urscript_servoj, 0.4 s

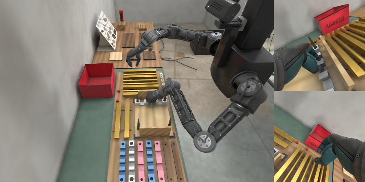R joints 84 43 -70 103 57 -86 56, 601 -156 1019, 1 1 -100, 100 0 1, 22, tips 15 28 124, 21 65 125, 4 65 126, -12 66 122. L joints 47 33 -66 120 23 -85 77, 487 26 837, 4 -18 -98, -100 -3 -4, 5, tips 15 -34 124, 16 -62 125, 7 -45 63, -11 -43 56. Torso joints 258. Base. Camera 596 787 1698, -1 -71 -70, -100 3 -1
servoj([1.4589, 0.7481, -1.2162, 1.8054, 1.0023, -1.4965, 0.9775]) # right
rq_move(197) # right
set_thumb([0.015, 0.028, 0.124]) # right
set_index([0.021, 0.065, 0.125]) # right
set_middle([0.004, 0.065, 0.126]) # right
set_ring([-0.012, 0.066, 0.122]) # right
servoj([0.8286, 0.5694, -1.1446, 2.0954, 0.3944, -1.4915, 1.3401]) # left
rq_move(243) # left
set_thumb([0.015, -0.034, 0.124]) # left
set_index([0.016, -0.062, 0.125]) # left
set_middle([0.007, -0.045, 0.063]) # left
set_ring([-0.011, -0.043, 0.056]) # left
set_torso([0.258])
set_base([0.000, 0.000, 0.0000])

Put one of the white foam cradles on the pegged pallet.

servoj([1.4592, 0.7476, -1.2162, 1.8046, 1.0026, -1.4965, 0.9771]) # right
rq_move(198) # right
set_thumb([0.015, 0.028, 0.125]) # right
set_middle([0.004, 0.065, 0.125]) # right
servoj([0.8614, 0.5628, -1.1116, 2.1180, 0.4394, -1.5377, 1.3193]) # left
rq_move(233) # left
set_thumb([0.015, -0.031, 0.124]) # left
set_index([0.016, -0.064, 0.125]) # left
set_middle([0.007, -0.045, 0.064]) # left
set_ring([-0.011, -0.042, 0.058]) # left
set_base([0.000, 0.000, 0.0001])
